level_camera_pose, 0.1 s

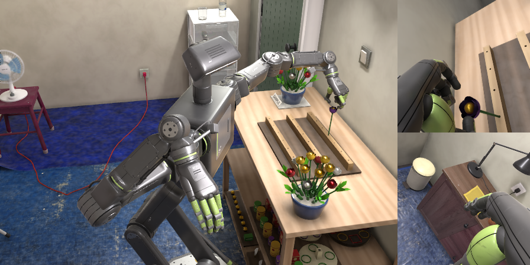R 4 715 768, -1 100 0, 57 0 -82, 96, tips 15 -12 123, 21 106 124, 4 106 125, -13 107 122, -28 104 102. L 613 938 1701, -1 100 0, -46 -1 89, 28, tips 16 -17 107, 16 -77 107, 7 -43 74, -10 -40 66, -21 -39 60. Base. Camera 1149, -1 53 85, 100 2 0
R501679442499600500557500418096t500500500i500500500m500500500r500500500l500500500 L653735675499600500454499589028t500500500i500500500m500500500r500500500l500500500 B500500500

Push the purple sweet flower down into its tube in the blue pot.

Ll501500499
